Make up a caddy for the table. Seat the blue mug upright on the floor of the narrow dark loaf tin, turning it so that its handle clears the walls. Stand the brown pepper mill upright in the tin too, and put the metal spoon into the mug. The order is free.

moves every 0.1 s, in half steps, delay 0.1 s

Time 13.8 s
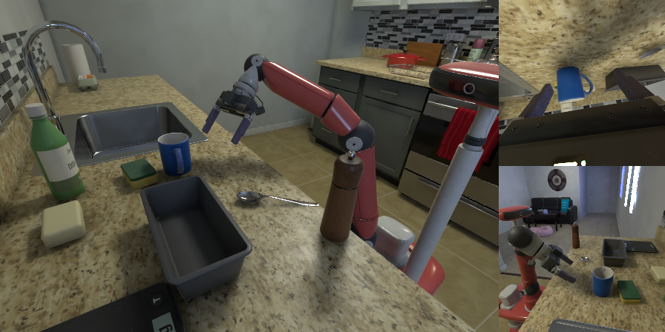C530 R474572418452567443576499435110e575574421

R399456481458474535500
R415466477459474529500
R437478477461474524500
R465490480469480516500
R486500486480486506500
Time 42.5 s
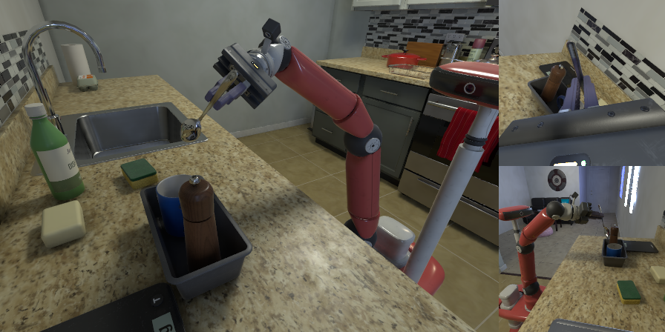C530 R482529354452518414428437527008e578573416

R451518499461502459500e472506512
R454524499464498457500
R458520502466494456500
R467512498469492461500
R474502498475492469500
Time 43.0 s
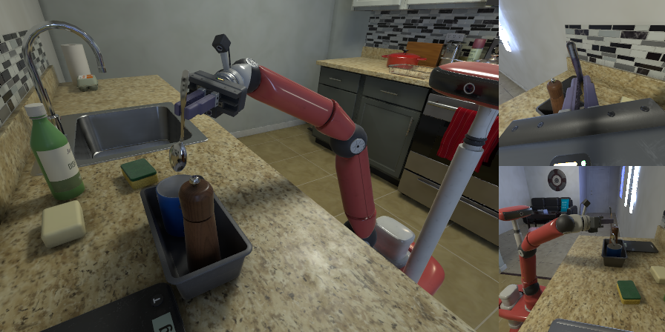C530 R469534353458506410410482541008e569575419

R486494500482492481500
R493492500488494489500
R498494501494496494500
hold
hold
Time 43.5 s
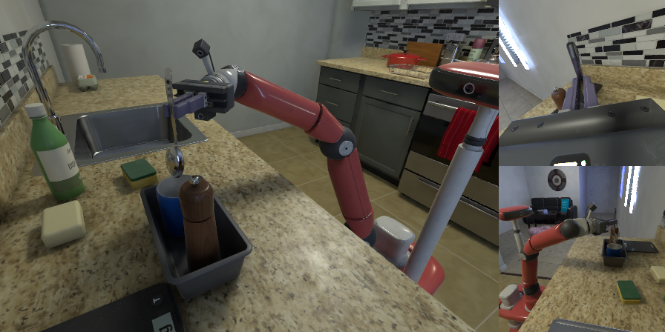C530 R466533353463500407407500537008e562578420

R503498501
hold
hold
R503498501
R504498499
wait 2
R501498502
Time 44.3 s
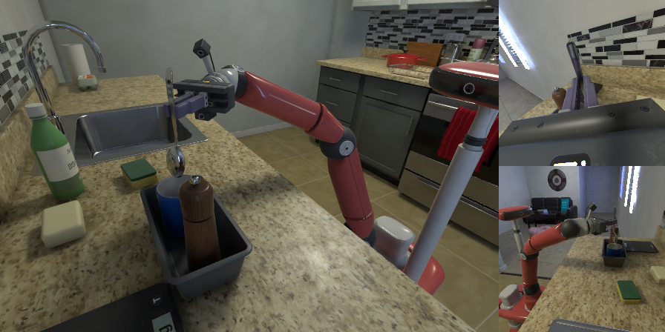C530 R467533352463500407407500537008e562578419

hold
R501504502
R501514502
R501530502
R502550499
R502564496
